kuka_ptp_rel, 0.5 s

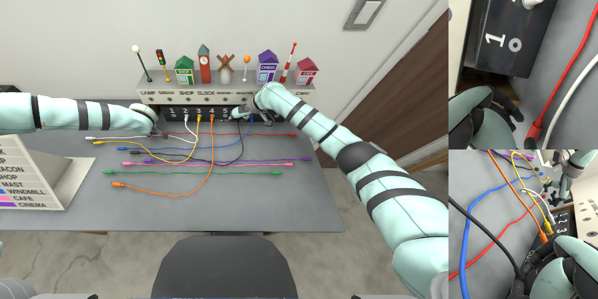R joints 66 34 -45 74 95 -67 -39, 626 -55 33, 36 0 -93, 1 100 0, 3, tips 15 27 90, 16 47 91, 6 38 53. L joints 94 64 -108 100 60 -70 92, 588 311 14, 1 42 -91, -100 3 0, 14, tips 14 -20 90, 14 -57 91, 6 -37 62. Torso joints 195. Base. Head 0 46. Camera 169 1 502, 55 0 -83, 0 -100 0

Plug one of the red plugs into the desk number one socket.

R: PTP_REL {A1 0.42, A2 -0.45, A3 0.38, A4 -2.13, A5 0.91, A6 -0.18, A7 -1.80}
R: GRIP(0.0)
R: SET_thumb({thumb_x 0.8, thumb_y 7.4, thumb_z -3.4})
R: SET_index({index_x 2.2, index_y -7.0, index_z -4.5})
L: PTP_REL {A1 -1.89, A2 -1.29, A3 0.07, A4 -1.49, A5 -1.81, A6 0.74, A7 0.84}
L: GRIP(6.3)
L: SET_thumb({thumb_x 1.1, thumb_y -7.3, thumb_z -1.9})
L: SET_index({index_x 1.6, index_y 6.8, index_z -1.9})
L: SET_middle({middle_x 0.0, middle_y 0.0, middle_z -1.1})
